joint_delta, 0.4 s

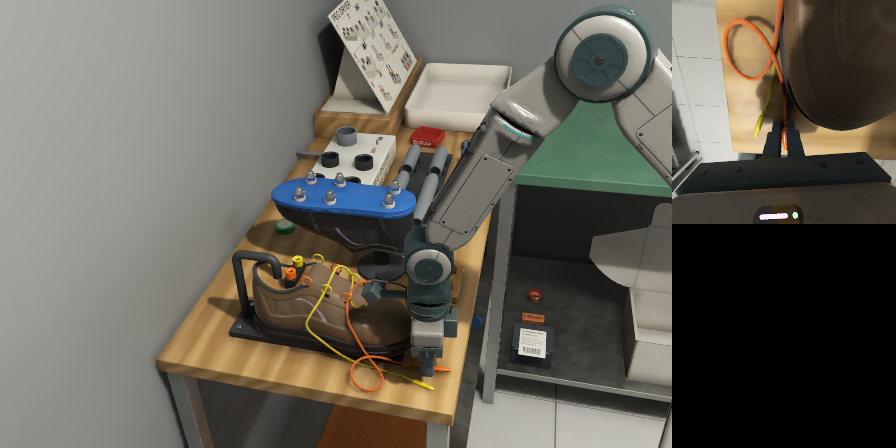R joints 3 41 14 114 -21 27 1, 515 70 12, 0 0 -100, 43 -90 0, 7. Torso joints 560. Camera 184 746 786, 49 -68 -55, -83 -55 -6

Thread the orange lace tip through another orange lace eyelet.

R533440568502476533382493
